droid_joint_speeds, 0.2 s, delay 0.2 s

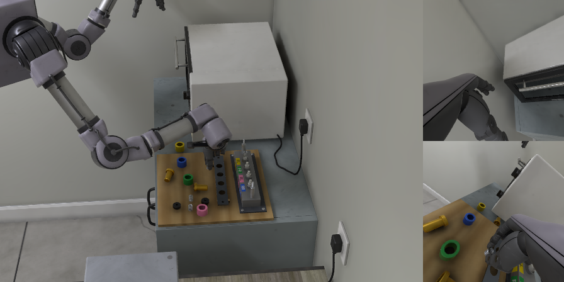R joints 12 36 85 68 -82 -63, 477 -411 53, -1 0 -100, 50 87 0, 1, tips 14 34 124, 21 57 126, 5 43 68, -12 41 61, -27 38 55. L joints 44 -13 97 -14 -103 -2, 617 192 328, 0 0 -100, -100 0 0, 96, tips 15 12 123, 26 -105 124, 5 -106 125, -16 -106 122, -40 -102 103. Torso joints 697. Base. Camera -442 -1766 1354, 45 66 -59, 82 -57 0

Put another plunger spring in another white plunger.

[0.29, -0.03, -0.30, -0.25, 0.18, 0.44, 1.00, 0.000, 0.000, 0.000, 0.000, 0.000, 0.000, 0.000, 0.000, 0.000, 0.000, 0.000, 0.000, 0.000, 0.000, 0.000, 0.00, 0.00, 0.00, 0.00, 0.00, 0.00, 0.00, 0.000, 0.000, 0.000, 0.000, 0.000, 0.000, 0.000, 0.000, 0.000, 0.000, 0.000, 0.000, 0.000, 0.000, 0.000, 0.000, 0.000, 0.000, 0.00]
